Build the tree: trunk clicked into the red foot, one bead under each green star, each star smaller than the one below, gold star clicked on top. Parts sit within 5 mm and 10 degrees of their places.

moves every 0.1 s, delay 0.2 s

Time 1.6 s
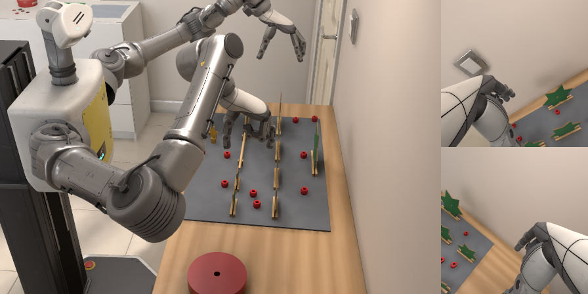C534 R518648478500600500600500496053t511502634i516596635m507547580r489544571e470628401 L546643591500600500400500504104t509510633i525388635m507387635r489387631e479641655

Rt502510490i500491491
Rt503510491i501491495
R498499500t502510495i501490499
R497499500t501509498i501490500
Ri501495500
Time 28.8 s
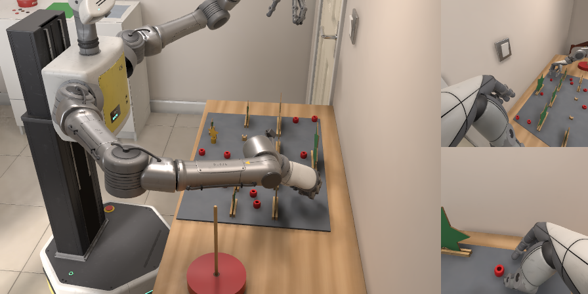C534 R560711516515587547595500470017t515527635i517574636m507547580r489544571e446661470 L555636664472590468426501567104t509510633i525388635m506387635r489387631e492651722

R501510512
R502512514
R502512512
R501509509
R500505505t501504500i500498500
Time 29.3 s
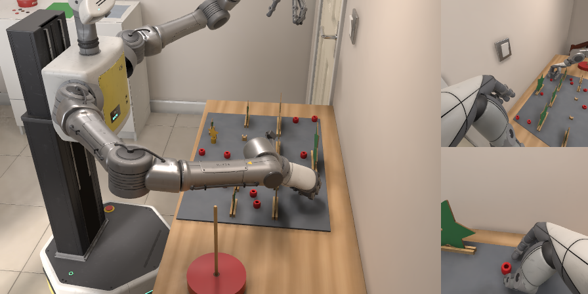C534 R561715520515587548595500470017t515527635i517574636m507547580r489544571e448662472 L555636664472590468426501567104t509510633i525388635m506387635r489387631e492651722

Rt501508500i500495500
R499500501i500491500
Rt501506500i500495500
Ri500497500
Rt501506498i501496498m500500499
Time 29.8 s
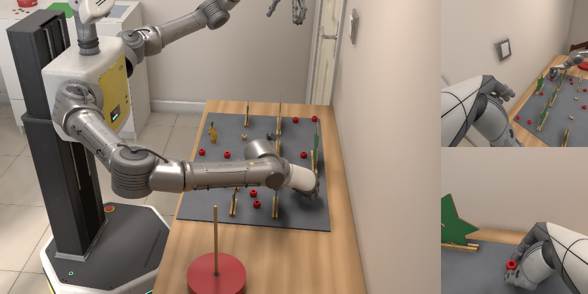C534 R562717522515587547595500470009t516533635i517569636m507547580r489544571e449663473 L555636664472590468426501567104t509510633i525388635m506387635r489387631e492651722

Rt501509497i501491497m500500497r500500497
Rt501509497m500500496
Rt501509498i501491498r500500497
R499497501t500509498m500500497r500500497
R499489500t500509498m500500497r500500497
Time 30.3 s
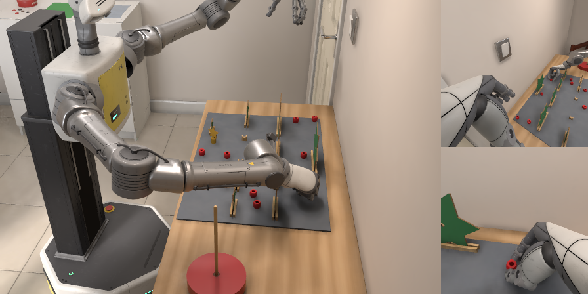C534 R562717522515587547595500470006t516535634i517567635m507547577r489544568e449664473 L555636664472590468426501567104t509510633i525388635m506387635r489387631e492651722

R497480497500502500500t500509497m500500497r500500497
R492469488499507502500t500509497m500500497r500501497
R487461479498512504500
R481458471497516504500t500509497m500500497r500501497
R477458465497517504500t500509498m500500497
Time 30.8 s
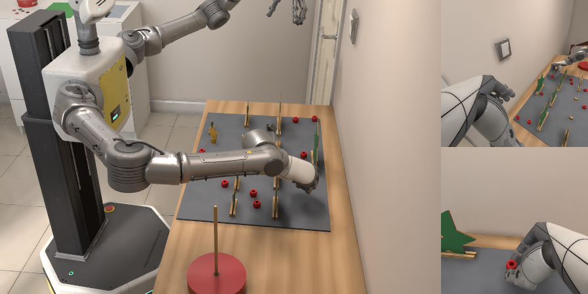C534 R561710520516587546594501465006t516535634i517567636m507547573r489544564e448658472 L555636664472590468426500567104t509510633i525388635m506387635r489387631e492651722

R473458461497517503500
R471461460497517503500t500509498m500501498r500501499
R469463459497517502500
R467465459498517502500
R465467458498517501500
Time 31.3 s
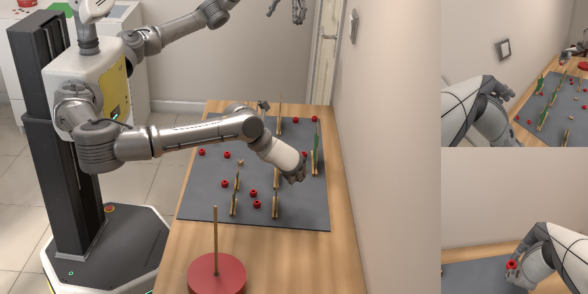C534 R548686498525590535577503436007t516535634i517567636m507548569r489546561e434642467 L554636664472590468426501567104t509510633i525388635m506387635r489387631e492651722

R464468458498516500500t500509497m500500499r500501499e469484495
R463470458498516500500t500509497e468486496
R462472458498517500500t500509497i501491497
R461474458499517499500t500509498
R460475458500516498500t500509498
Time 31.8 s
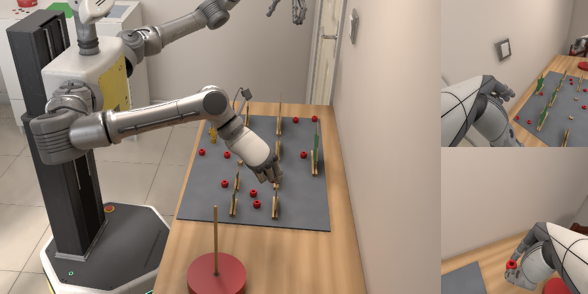C534 R530670475535591523553501415007t516535634i517567636m507548568r489547560e416633463 L554636664472590468426501567104t509510633i525388635m506387635r489387631e492651722

R458478457500517498500t500509498
R457480458500518497500t500509498
R459483462500517497500t500509498
R463486467501516497500t500509498
R470492474501514497500t500510497
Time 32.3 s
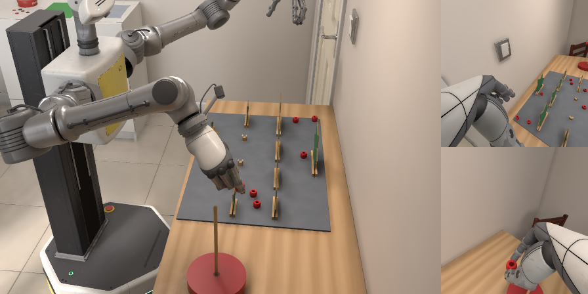C534 R509658451545589510524499403007t516534634i517567635m507548568r489547560e396631461 L554636664472590468426501567104t509510633i525388635m506387635r489387631e492651722

R478498481501510498500t500510497
R488504490500505499500t500509497
R494507496500502500500t500509498
R498506500t500509498
Rt500509498
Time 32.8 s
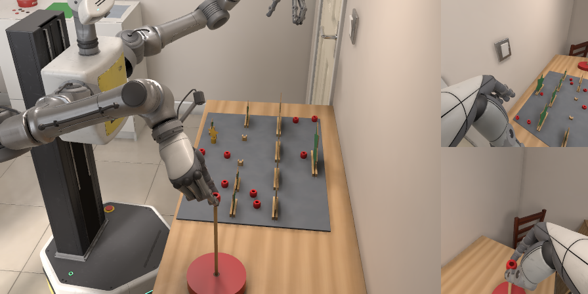C534 R498656440550586503507500400007t516535634i517567635m507548568r489547560e385632461 L554636664472590468426501567104t509510633i525388635m506387635r489387631e492651722

R499499501t500509498
Rt500509498
Rt500509497
Rt500509497
Rt500509497
R500499502t500509498
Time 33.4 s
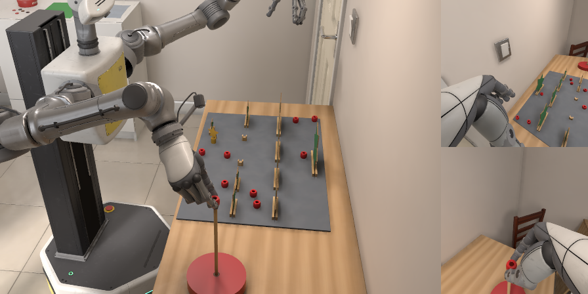C534 R497658440550587503506500400007t516535634i517567635m507548568r489547560e385632461 L554636664472590468426501567104t509510633i525388635m506387635r489387631e492651722

R500500503t500509498
R500501502t500509498
R499503501t500509498
R499505501t500509498
R499507500t500509497
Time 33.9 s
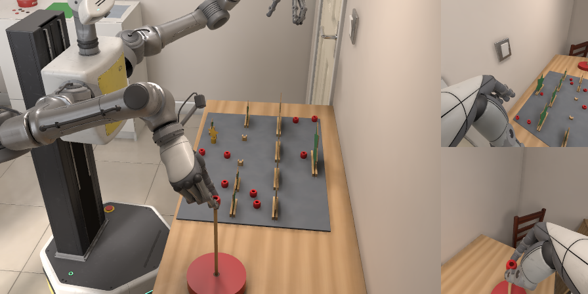C534 R498658441550587503506500400007t516534634i517567635m507548568r489547560e385632461 L555636664472590468426501567104t509510633i525388635m506387635r489387631e492651722

R499507500t500509497
R499511500t500509497
R499518500t500509498
R499527501t499509498
R499535501t499509498
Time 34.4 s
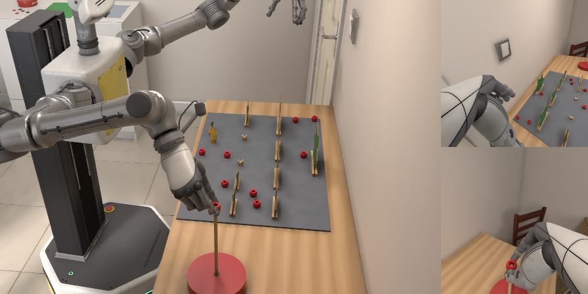C534 R498664441550587503506500400007t516534634i517567635m507548568r489547560e385633460 L554636664472590468426501567104t509510633i525388635m506387635r489387631e492651722

R499541500t500510497
R499542500t499510497
R498543501t499510497
R499543500t499509498
R499541500t499509498
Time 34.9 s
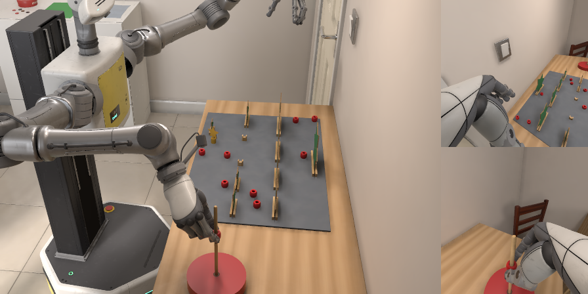C534 R498685441550587503506500400007t516534634i517567635m507548568r489547560e384635460 L554636664472590468426501567104t509510633i525388635m506387635r489387631e492651722

R499538500t499509498
R499533501t499510497e511502498
R499526501t499510497i501493498
R499518501t499510497
R498515501t499510497
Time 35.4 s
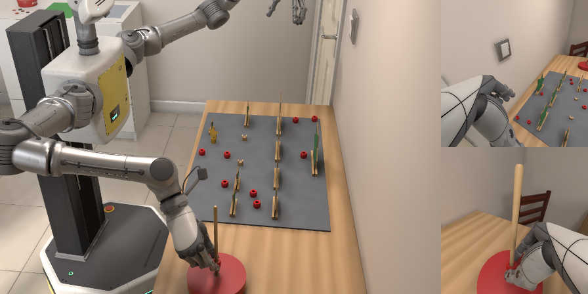C534 R498706441550587504506501400007t516534634i517566635m507548568r489547560e387637459 L555636663472590468426501567104t509510633i525388635m506387635r489387631e492651722

R499509501t500505499i501496499
R499504500t500499500i500499500
Ri500500499
Rt500499500i500501500
Rt500499500i500501500
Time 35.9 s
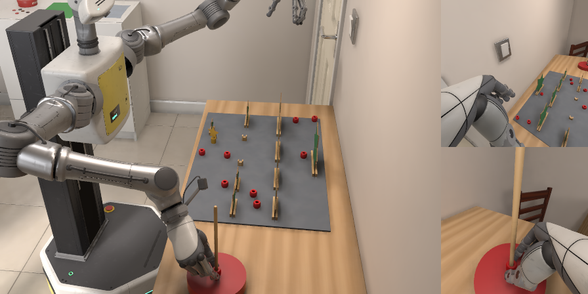C534 R498711441550587503506500400009t516533634i517568635m507548568r489547560e389638458 L555636664472590468426501567104t509510633i525388635m506387635r489387631e492651722

Rt500499500i500501500
Rt499496500i499503500
Rt499495500i500503500
Rt499495500i500502500
R496496501
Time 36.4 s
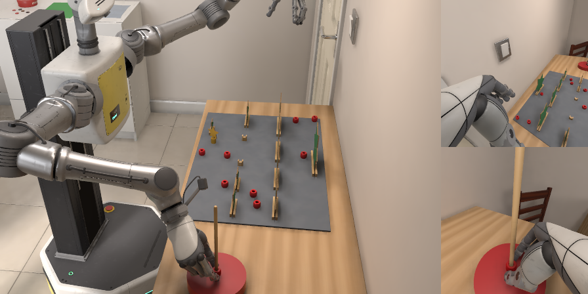C534 R498711441550587503506500400012t515531634i516570635m507548568r489547560e389638458 L554636664472590468426501567104t509510633i525388635m506387635r489387631e492651722

R491491501
R485485503t501505500i500498500m500499513r500497512
R481481507t501506500i500497500
R485480516500496499500t501506500i500496500r500498509
R493481527500491498500t500501500i499500500
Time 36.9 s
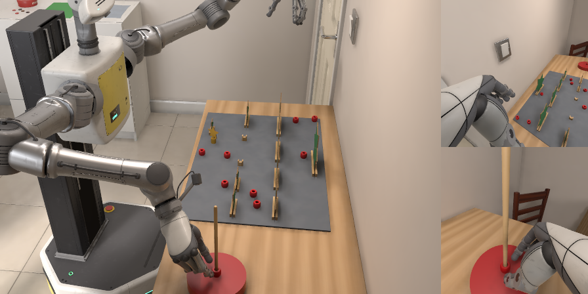C534 R493707441550587503506500400013t515530634i517571635m507546575r489544566e385637459 L555636663472590468426500567104t509510633i525388635m506387635r489387631e492651722

R503484536499487498500t500505499i500496499m500500499r500500499
R512486541499484497500t500501500i500499500m499500500r499500500
R521487546499482497500t500501500r500500501
R527488549498481498500t500504499i500496499m500500499r500500499
R531488551498480498500t500500501i500499500m501500500r501500500
